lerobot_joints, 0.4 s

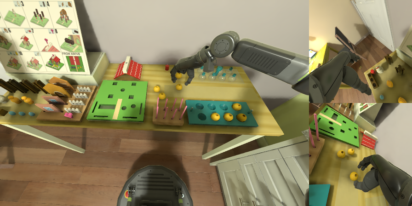R joints 103 43 -91 93 102 -55 -17, 559 -112 856, 0 0 -100, 44 90 0, 43, tips 14 18 124, 24 75 125, 6 76 126, -10 40 66, -21 39 59. L joints 121 84 -91 74 51 -96 67, 417 722 958, 0 0 -100, -8 -100 0, 96, tips 15 12 123, 21 -106 124, 4 -106 125, -13 -107 122, -28 -104 102. Torso joints 168. Base. Camera 165 4 1236, 57 2 -82, 2 -100 0
{"right_j1.pos": 103.2, "right_j2.pos": 43.2, "right_j3.pos": -91.1, "right_j4.pos": 93.1, "right_j5.pos": 102.2, "right_j6.pos": -54.7, "right_j7.pos": -17.2, "right_grip.pos": 45, "right_thumb_x.pos": 14.4, "right_thumb_y.pos": 17.6, "right_thumb_z.pos": 124.1, "right_index_x.pos": 23.9, "right_index_y.pos": 75.3, "right_index_z.pos": 125.5, "right_middle_x.pos": 6.0, "right_middle_y.pos": 76.0, "right_middle_z.pos": 125.5, "right_ring_x.pos": -10.1, "right_ring_y.pos": 40.4, "right_ring_z.pos": 66.2, "right_little_x.pos": -21.3, "right_little_y.pos": 39.2, "right_little_z.pos": 59.4, "left_j1.pos": 121.1, "left_j2.pos": 84.2, "left_j3.pos": -90.9, "left_j4.pos": 74.5, "left_j5.pos": 50.8, "left_j6.pos": -96.4, "left_j7.pos": 66.8, "left_grip.pos": 100, "left_thumb_x.pos": 15.1, "left_thumb_y.pos": 12.0, "left_thumb_z.pos": 123.1, "left_index_x.pos": 21.1, "left_index_y.pos": -105.7, "left_index_z.pos": 124.2, "left_middle_x.pos": 4.0, "left_middle_y.pos": -106.2, "left_middle_z.pos": 125.3, "left_ring_x.pos": -12.5, "left_ring_y.pos": -106.9, "left_ring_z.pos": 121.6, "left_little_x.pos": -28.1, "left_little_y.pos": -104.4, "left_little_z.pos": 102.2, "t1.pos": 168.2, "forward.pos": 0.0, "left.pos": 0.0, "turn_left.pos": 0.0}

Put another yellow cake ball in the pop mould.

{"right_j1.pos": 102.8, "right_j2.pos": 43.2, "right_j3.pos": -91.2, "right_j4.pos": 93.2, "right_j5.pos": 101.8, "right_j6.pos": -54.2, "right_j7.pos": -17.2, "right_grip.pos": 45, "right_thumb_x.pos": 14.5, "right_thumb_y.pos": 17.4, "right_thumb_z.pos": 124.1, "right_index_x.pos": 23.9, "right_index_y.pos": 75.4, "right_index_z.pos": 125.4, "right_middle_x.pos": 5.9, "right_middle_y.pos": 76.0, "right_middle_z.pos": 125.5, "right_ring_x.pos": -10.2, "right_ring_y.pos": 40.5, "right_ring_z.pos": 66.3, "right_little_x.pos": -21.0, "right_little_y.pos": 39.1, "right_little_z.pos": 59.4, "left_j1.pos": 121.0, "left_j2.pos": 84.1, "left_j3.pos": -90.9, "left_j4.pos": 74.4, "left_j5.pos": 50.9, "left_j6.pos": -96.3, "left_j7.pos": 66.8, "left_grip.pos": 100, "left_thumb_x.pos": 15.1, "left_thumb_y.pos": 12.0, "left_thumb_z.pos": 123.1, "left_index_x.pos": 21.1, "left_index_y.pos": -105.7, "left_index_z.pos": 124.2, "left_middle_x.pos": 4.0, "left_middle_y.pos": -106.2, "left_middle_z.pos": 125.3, "left_ring_x.pos": -12.5, "left_ring_y.pos": -106.9, "left_ring_z.pos": 121.6, "left_little_x.pos": -28.1, "left_little_y.pos": -104.4, "left_little_z.pos": 102.2, "t1.pos": 168.2, "forward.pos": 0.1, "left.pos": 0.2, "turn_left.pos": 0.0}
